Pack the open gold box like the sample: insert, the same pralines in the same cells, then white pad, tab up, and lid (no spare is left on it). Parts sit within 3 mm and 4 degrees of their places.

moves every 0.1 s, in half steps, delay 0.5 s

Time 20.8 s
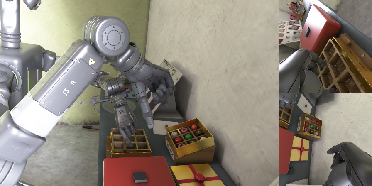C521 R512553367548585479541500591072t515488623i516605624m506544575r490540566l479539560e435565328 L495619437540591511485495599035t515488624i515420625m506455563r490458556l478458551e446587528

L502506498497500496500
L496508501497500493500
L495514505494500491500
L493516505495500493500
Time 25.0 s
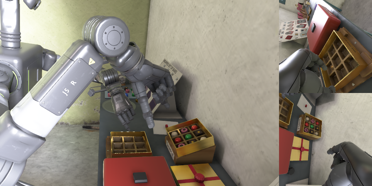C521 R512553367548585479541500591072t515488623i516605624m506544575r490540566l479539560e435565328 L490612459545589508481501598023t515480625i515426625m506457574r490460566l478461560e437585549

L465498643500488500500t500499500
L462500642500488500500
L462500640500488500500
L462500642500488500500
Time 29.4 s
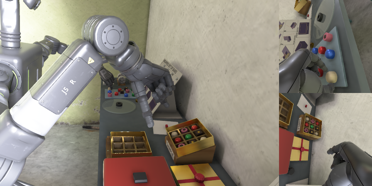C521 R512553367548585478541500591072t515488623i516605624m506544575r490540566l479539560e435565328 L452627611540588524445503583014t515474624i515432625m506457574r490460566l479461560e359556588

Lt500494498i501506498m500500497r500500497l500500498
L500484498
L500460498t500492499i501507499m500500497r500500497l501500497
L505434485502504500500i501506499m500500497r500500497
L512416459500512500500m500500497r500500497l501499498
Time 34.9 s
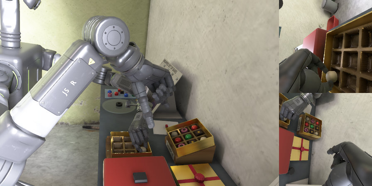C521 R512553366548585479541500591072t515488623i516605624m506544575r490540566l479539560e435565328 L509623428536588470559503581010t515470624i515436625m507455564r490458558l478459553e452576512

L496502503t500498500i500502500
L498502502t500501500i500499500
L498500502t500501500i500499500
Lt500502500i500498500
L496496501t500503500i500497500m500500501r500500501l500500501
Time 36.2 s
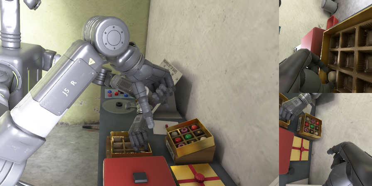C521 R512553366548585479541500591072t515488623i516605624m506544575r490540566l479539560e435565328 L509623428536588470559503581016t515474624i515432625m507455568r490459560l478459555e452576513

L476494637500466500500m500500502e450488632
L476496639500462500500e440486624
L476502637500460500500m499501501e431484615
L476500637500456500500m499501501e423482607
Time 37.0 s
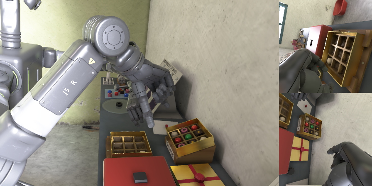C521 R512553367548585479541500591072t515488623i516605624m506544575r490540566l479539560e435565328 L504610463546588486526502597017t515475624i515432625m507456573r491460566l479461560e439566554

L477500635500452500500
L480500636500450500500
L480500636500450500500
L480500636502450500500e423488531
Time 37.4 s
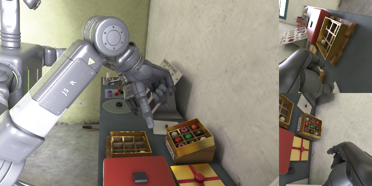C521 R512553367548585479541500591072t515488623i516605624m506544575r490540566l479539560e434565328 L500610491548588500495502600016t515475624i515432625m506456574r491460566l479461560e422562572

L480500636502450500500
L482498636502452500500
L480500636502452500500
L480500638502452500500
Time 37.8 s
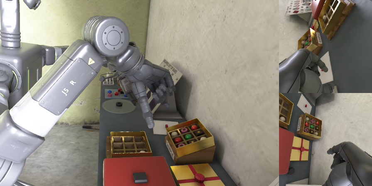C521 R512553367548585479541500591072t515488623i516605624m506544575r490540566l479539560e434565328 L496610519545587517461502592016t515475624i515432625m506456574r491460566l479461560e404561583

L480502638502454500500
L482500640500456498500
L482500638500458498500
L480500640502458500500
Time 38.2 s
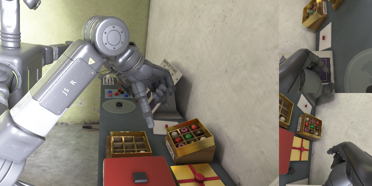C521 R512553367548585479541500591072t515488623i516605624m506544575r490540566l479539560e435565328 L492611547537587532433502574016t515475624i515432625m506456574r491460566l479461560e389560587

L480500638502462500500
L482502636502466500500
L482508628502472500500
L484516609502476500500e500498500
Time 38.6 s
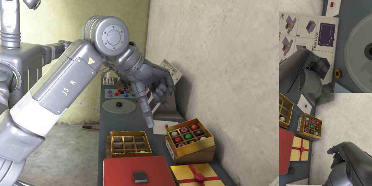C521 R512553367548585479541500591072t515488623i516605624m506544575r490540566l479539560e435565328 L488611575526587542413502549016t515475624i515432625m506456574r491460566l479461560e380560589

L488528576502484500500e504500499
L494534542502490498500e510502500
L497526515
L498508502500498500500
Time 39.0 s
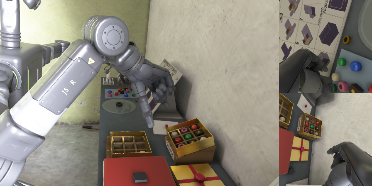C521 R512553367548585479541500591072t515488623i516605624m506544575r490540566l479539560e435565328 L484612603514587547403502525016t515475624i515432625m506456574r491460566l479461560e377561589

hold
hold
hold
hold
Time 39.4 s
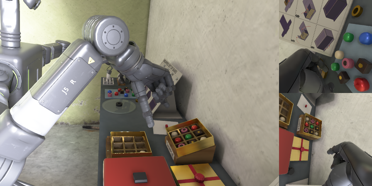C521 R512553367548585478541500591072t515488623i516605624m506544575r490540566l479539560e435565328 L482618617510587549401503515016t515475624i515432625m506456574r491460566l479461560e378561589

hold
L502498498
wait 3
L498514498500498500500t500502500i500498500
L498530498
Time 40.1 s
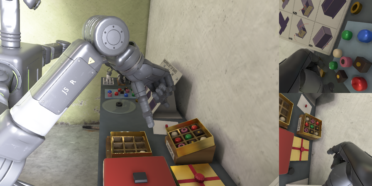C521 R512553367548585478541500591072t515488623i516605624m506544575r490540566l479539560e435565328 L482619617509587549401502515016t515475624i515432625m506456574r491460566l479461560e378561589

L498540498500498500500
L498536500
L498522498
hold
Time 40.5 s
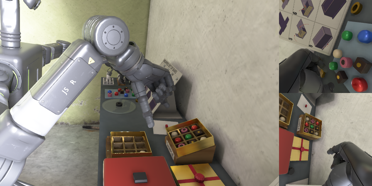C521 R512553367548585478541500591072t515488623i516605624m506544575r490540566l479539560e435565328 L482619617509587549401503514016t515475624i516431625m506456574r491460566l479461560e379561589

hold
R498498498
hold
hold
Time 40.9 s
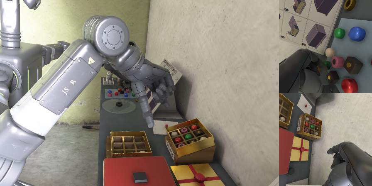C521 R512553367548585478541500591072t515488623i516605624m506544575r490540566l479539560e435565328 L482627617509587549401502514019t515477624i516430626m506456574r491460566l479461560e380563588

Lt500496500i499503500
Lt500494500i499505500
hold
Lt500495500i500506500
Lt500495500i501506500
Lt500498499i501504499
Lt500494498i501507498m500500498r500499498l500500498
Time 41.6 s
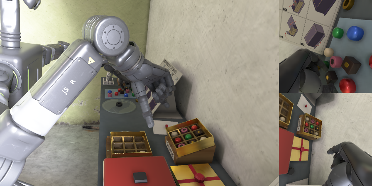C521 R512553367548585478541500591072t515488623i516605624m506544575r490540566l479539560e434565328 L482627617509587549401502513015t515474624i515432626m506457574r491460566l479461560e380563588

Lt501493498m501500497r500500497
L500494500t501491498i501508498l501500497
L500472500m500500497r499500497
L501444494500502500500m500500497r500500497l501500498
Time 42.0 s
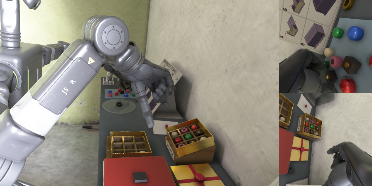C521 R512553367548585478541500591072t515488623i516605624m506544575r490540566l479539560e434565328 L482627617509587549401503513011t515471625i515435626m506457574r491460566l479461560e380563588

L502424467500510500500m500500497r500500497l500500498
L505420434500520500500
L512442396500524500500m500500497r500500497l500500498
L516470371500526500500
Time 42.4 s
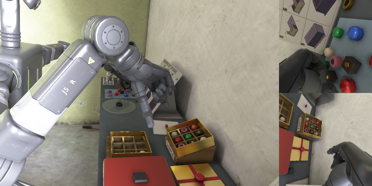C521 R512553367548585478541500591072t515488623i516605624m506544575r490540566l479539560e434565328 L482625617509587549401502513010t515471624i516436626m507456571r490460563l479461557e380562588

L519492356500526500500
L519498358500528500500m500499498r499499499l500499499e524496499
L517500358500528500500
L519498356500530500500
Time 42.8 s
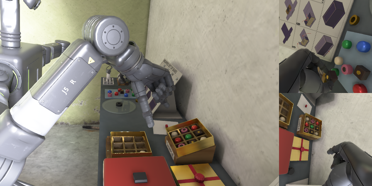C521 R512553367548585478541500591072t515488623i516605624m506544575r490540566l479539560e434565328 L483611606514587548403503524010t515471624i516436626m507456568r491460560l479461555e376560589

L517498354498532500500r500498499l500499499
L517498358498532500500
L517498358500532500500
L517500358500534500500
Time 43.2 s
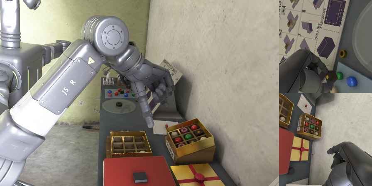C521 R512553367548585478541500591072t515488623i516605624m506544575r490540566l479539560e435565328 L487611577523586545409503542010t515471624i516436626m507455565r490460558l479460553e381560588

L517498358498534500500e577504475
L519498358498534500500e582500470
L517498358500534498500e588500461
L517500358500534498500e589504454
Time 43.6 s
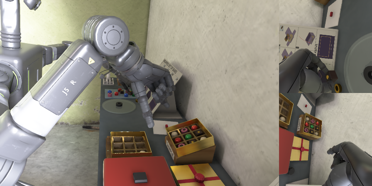C521 R512553367548585478541500591072t515488623i516605624m506544575r490540566l479539560e435565328 L491611548532586539420502561010t515471624i516436626m507455565r490458557l478459552e392561586

L517496356500532500500e591504446
L518496360498532500500e590502438
L518498362498530500500e587504432
L518498360500530498500e585504422
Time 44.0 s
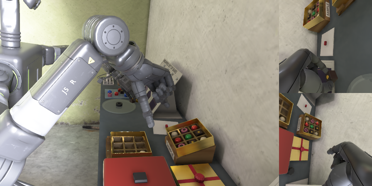C521 R512553367548585478541500591072t515488623i516605624m506544575r490540566l479539560e434565328 L496611519540587530437502577010t515471624i516436626m507455565r490458557l478459552e408562580

L517498358500528498500e581502413
L518496360500528498500
L517498358498526500500
L516500364498524500500
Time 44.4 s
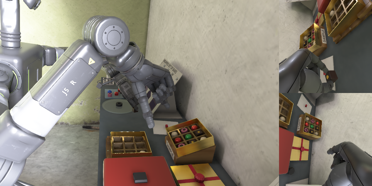C521 R512553367548585478541500591072t515488623i516605624m506544575r490540566l479539560e435565328 L500611490545587520455502589010t515471624i516436626m507455565r490458557l478459552e427562568

L515506377498520500500
L513516398500516498500e538508413
L508534435
L503550471500504498500
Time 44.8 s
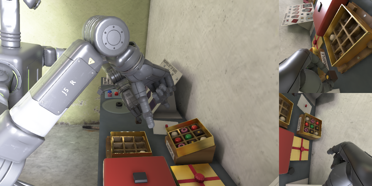C521 R512553366548585479541500591072t515488623i516605624m506544575r490540566l479539560e434565328 L504611461549587512473502596010t515471624i516436626m507455565r490458557l478459552e442563549

L499552494
L496542501
L498522502t502492498i500507498
hold
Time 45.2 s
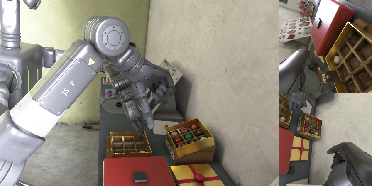C521 R512554366548585479541500591072t515488623i516605624m506544575r490540566l479539560e435565328 L507615439550587506484502599010t515471624i516436626m507455565r490458557l478459552e450565532

hold
hold
hold
hold
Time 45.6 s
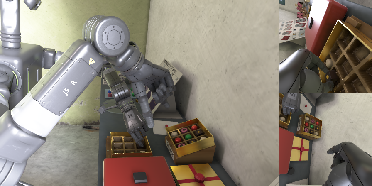C521 R512553367548585479541500591072t515488623i516605624m506544575r490540566l479539560e435565328 L507623438550587506485502599010t516471624i515436626m507455565r490458557l478459552e450570531

hold
L496496503
hold
L496496503
hold
Lt499493498
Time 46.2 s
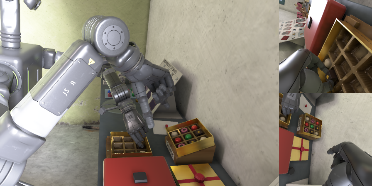C521 R512553366548585479541500591072t515488623i516605624m506544575r490540566l479539560e435565328 L507623438550587506485503599010t517470624i515436625m507455565r490458557l478459552e450570531

hold
L496498503
L495498505500504500500
L495498507
L497496507500504500500
hold
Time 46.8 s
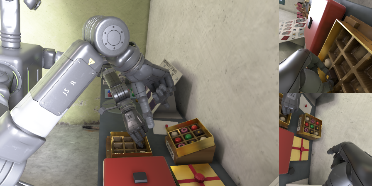C521 R512553366548585479541500591072t515488623i516605624m506544575r490540566l479539560e435565328 L507623439550587506485503599010t516471624i515436625m507455565r490458557l478459552e450570531

hold
L498498500
hold
hold
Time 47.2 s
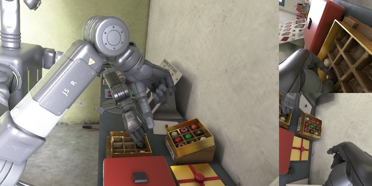C521 R512553367548585479541500591072t515488623i516605624m506544575r490540566l479539560e435565328 L506623439550587505487502599010t515471624i515436625m507455565r490458557l478459552e449570532

L498500502t500496499i500504499
Lt500501500i500501500
L498500502i500499500
L498500500t500501500i500498500
Lt500502500i500497500
L496496501t500503500i500497500
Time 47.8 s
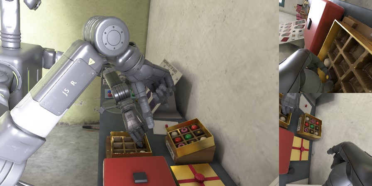C521 R512553366548585479541500591072t515488623i516605624m506544575r490540566l479539560e435565328 L506623439550587504487502599010t515471624i515436625m507455565r490458557l478459552e449570532

L496494503
L498490502i500498500m500502503r500501504l500501502
L498484502m500500506l501503503
L498480500l501503504
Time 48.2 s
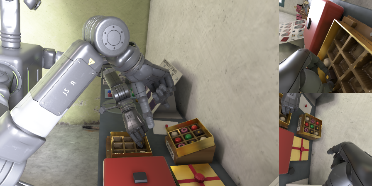C521 R512553367548585479541500591072t515488623i516605624m506544575r490540566l479539560e435565328 L506624439550587504487502599013t515472624i515434626m507455565r490458557l478459552e449570532

L498484500m500500503r500500502l501502503
Lm499500502r500500502
Lm499500502r500500502l500500502
Lm500500502r500500502
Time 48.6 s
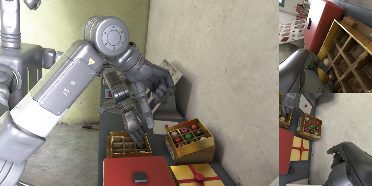C521 R512553367548585479541500591072t515488623i516605624m506544575r490540566l479539560e435565328 L506623439550587504487502599016t515475624i515431626m507456566r490458559l478459553e449570532

Lm500500502r500500502
L498484502t500501500i500499500m500500502r500500502l500499501
L496460503m500500502
L497442525500498500500r500501501l500499501e496462521
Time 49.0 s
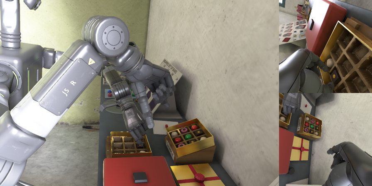C521 R512553366548585479541500591072t515488623i516605624m506544575r490540566l479539560e435565328 L506621439550587504487502599017t515475624i515430626m506456572r490459563l479462557e450569532

L494442564500496500500t500501500r500501501e482460552
L492456605498494500500e465470584
L489478631498492500500e450486599
L489494641500492502500e440496601
L489498643500494502500e431496597
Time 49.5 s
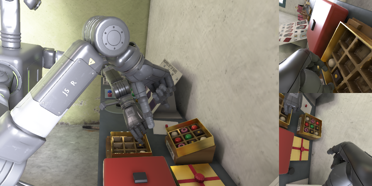C521 R512553366548585479541500591072t515488623i516605624m506544575r490540566l479539560e435565328 L506616440550587504487502599018t515476624i515429626m506456574r490459565l478461559e449565534

L489502641500494502500e428498589
L487502643500492500500e421498585
L487502643500490500500e419500575
L489500645500490502500e419500565
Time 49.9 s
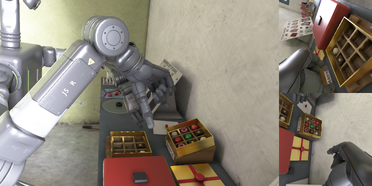C521 R512553367548585479541500591072t515488623i516605624m506544575r490540566l479539560e435565328 L505609461549587506483503598019t515476624i515429626m506456574r490460566l478461559e440561553

L489502643500492502500e419502556
L489502641500492502500e422504548
L489502643500490502500e424506541
L489502643500490502500e427504534
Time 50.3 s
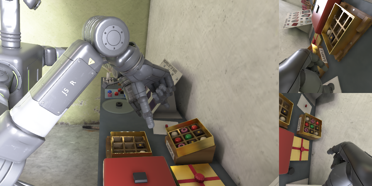C521 R512553366548585479541500591072t515488623i516605624m506544575r490540566l479539560e435565328 L503610489549587508478503597019t515477624i515429626m506456574r490460566l478461559e424561570

L489504641500492502500e438506526
L489500643500492500500e443504521
L489502641500492500500e452504515
L489500643500492500500
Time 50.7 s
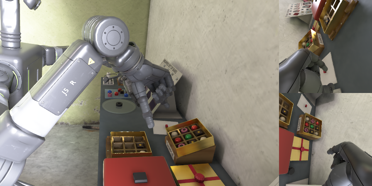C521 R512553367548585479541500591072t515488623i516605624m506544575r490540566l479539560e435565328 L501610518547587511472503596019t515477624i515429626m506456574r490460566l478461559e408561580

L489500641500494502500
L489502641500494502500
L489508634502494502500
L489516622502494500500e506504499
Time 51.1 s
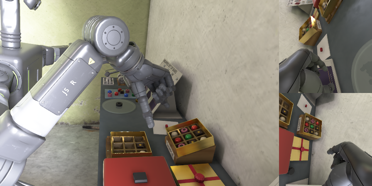C521 R512553367548585479541500591072t515488623i516605624m506544575r490540566l479539560e435565328 L499611546546588513466503594019t515477624i515429626m506456574r490460566l478461559e396562585

L492524595
L495534560
L497530527500498500500
L498518509
